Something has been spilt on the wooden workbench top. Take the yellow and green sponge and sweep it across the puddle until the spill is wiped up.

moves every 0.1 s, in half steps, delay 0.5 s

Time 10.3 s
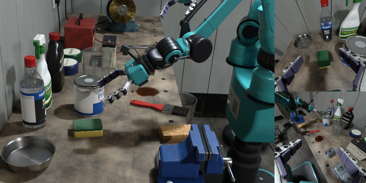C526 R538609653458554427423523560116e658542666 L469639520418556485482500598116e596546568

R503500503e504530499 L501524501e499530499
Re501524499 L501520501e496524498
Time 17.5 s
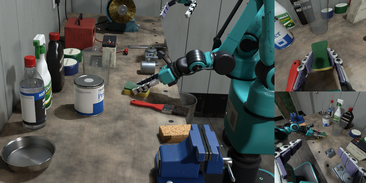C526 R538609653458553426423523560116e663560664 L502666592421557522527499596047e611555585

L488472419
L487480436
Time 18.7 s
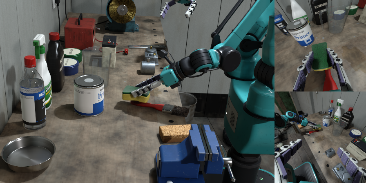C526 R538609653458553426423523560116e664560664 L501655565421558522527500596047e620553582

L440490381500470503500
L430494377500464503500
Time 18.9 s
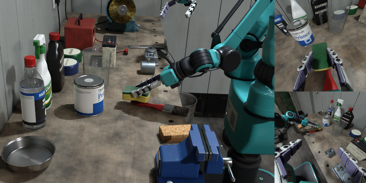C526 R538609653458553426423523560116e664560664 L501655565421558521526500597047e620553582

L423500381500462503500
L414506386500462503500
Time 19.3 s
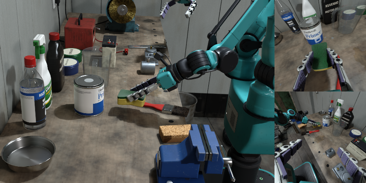C526 R538609653458553426423523560116e663560664 L496654552419557514517500599047e617554580

L403530424499474501500
L410540447
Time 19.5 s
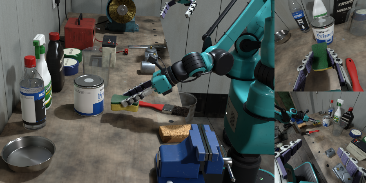C526 R538609653458553426423523560116e664560664 L490654542418557506507500600047e613555577

L426542470
L445540491
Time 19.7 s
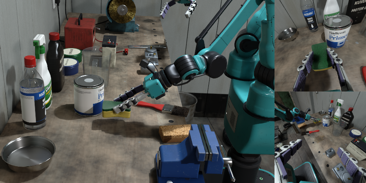C526 R538609653458553426423523560116e664560664 L482655532417556497496499600047e607557573

L466530501
hold
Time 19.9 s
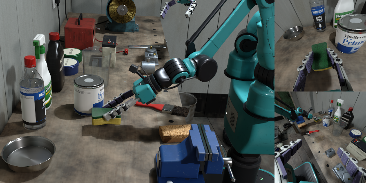C526 R538609653458553426423523560116e664560664 L474657524418556490487500599047e600560570

hold
hold
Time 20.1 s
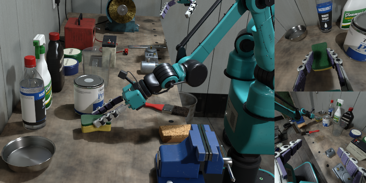C526 R538609653458553426423523560116e664560664 L466661519418556486483500599047e592564566

hold
hold
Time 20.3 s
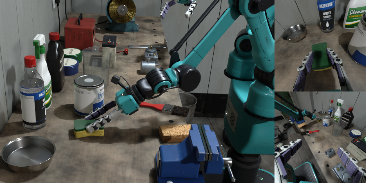C526 R538609653458553426423523560116e664560664 L461664518418556486483500598047e587568564

L500500503500500500540
L500500503500500500540
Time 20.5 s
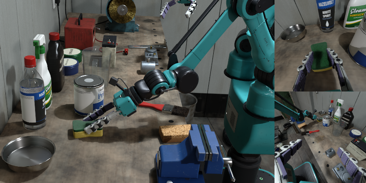C526 R538609653458553426423523560116e664560663 L461665518418556485482500598047e585569564

L500500503500500500540
L500498503500500500532
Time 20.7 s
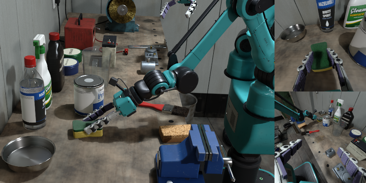C526 R538609653458553426423523560116e664560664 L461665518418556485482500598047e585569564

hold
hold
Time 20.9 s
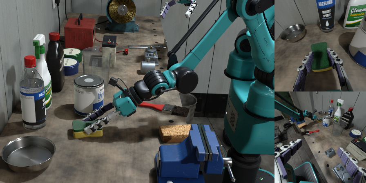C526 R538609653458553426423523560116e664560664 L460665518418556485482500598047e585569564

L504490502
L513472502
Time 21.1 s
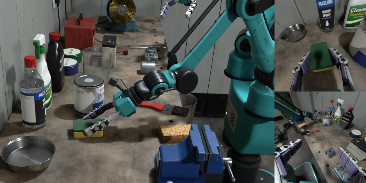C526 R538609653458553426423523560116e664560664 L460666519418556485482500598076e584569564

L525446504
L545424508
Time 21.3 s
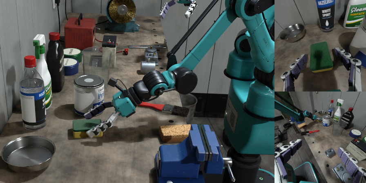C526 R538609653458553426423523560116e664560664 L460666519418556485482500598096e584569564

L562410511499500501520
L573414514
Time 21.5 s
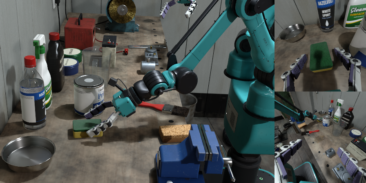C526 R538609653458553426423523560116e664560664 L460666519418556485482500598096e584569564

L576424515
L567440514
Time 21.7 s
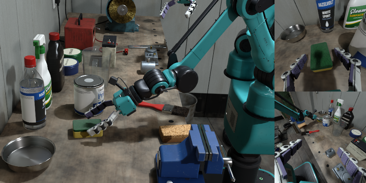C526 R538609653458553426423523560116e664560664 L461664519418556485482500598096e585569564

L556454511
L536472507
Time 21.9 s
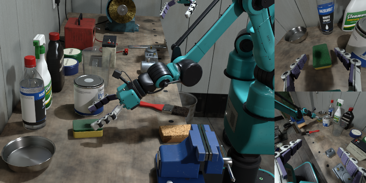C526 R538609653458553426423523560116e664560664 L466656520419556485482500598096e594563568

L520486504
hold
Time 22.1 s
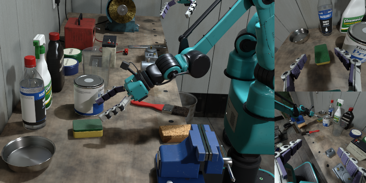C526 R538609653458553426423523560116e664560664 L471650520418556485482501598100e598561569

hold
hold
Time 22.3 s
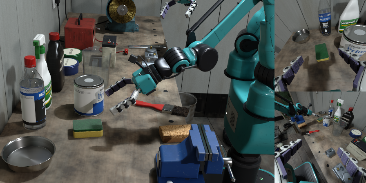C526 R538609653458553426423523560116e664560664 L477646522418556485482501598116e605558572

hold
hold
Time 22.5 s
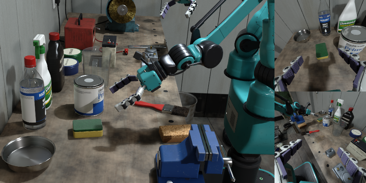C526 R538609653458553426423523560116e664560664 L480644522418556485482501598116e609556574

hold
hold
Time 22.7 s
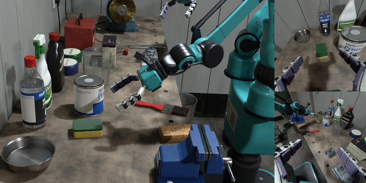C526 R538609653458553426423523560116e664560664 L480644522418556485482501598116e609556575

hold
hold
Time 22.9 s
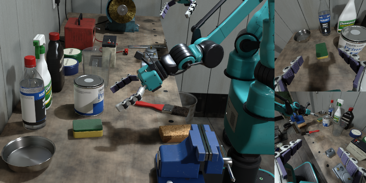C526 R538609653458553426423523560116e664560664 L480643522418556485482501598116e610556575

hold
hold
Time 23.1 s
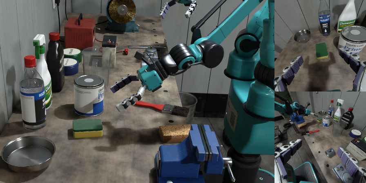C526 R538609653458553426423523560116e664560664 L480643522418556485482501598116e610556575

hold
hold
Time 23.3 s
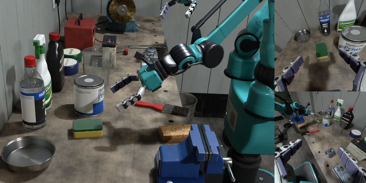C526 R538609653458553426423523560116e664560664 L480643522418556485482501598116e610556575

hold
hold
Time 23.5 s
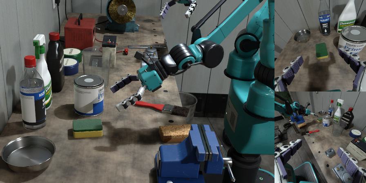C526 R538609653458553426423523560116e664560664 L480643522418556485482501598116e609556575

hold
hold
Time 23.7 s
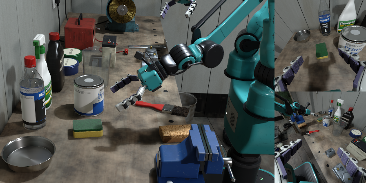C526 R538609653458553426423523560116e664560664 L480644522418556485482501598116e609556575

hold
hold
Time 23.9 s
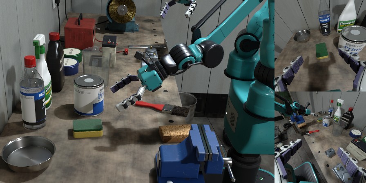C526 R538609653458553426423523560116e664560664 L480644522418556485482501598116e609556575

hold
hold
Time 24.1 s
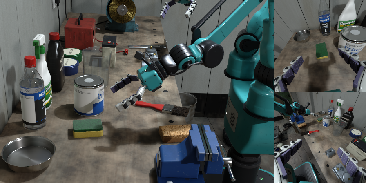C526 R538609653458553426423523560116e664560664 L480644522418556485482501598116e609556575

done
